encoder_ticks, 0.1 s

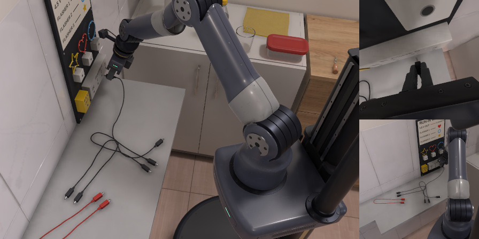R joints 60 56 70 24 36 -52, 410 -507 86, 37 -17 -91, -42 -91 0, 11. Torso joints 545. Base. Camera 458 490 990, -20 -62 -76, -97 25 4
2735,2680,2848,2317,2462,1455,11,545,0,0,2048

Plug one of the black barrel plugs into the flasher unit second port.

2731,2686,2836,2313,2465,1463,0,545,0,0,2048
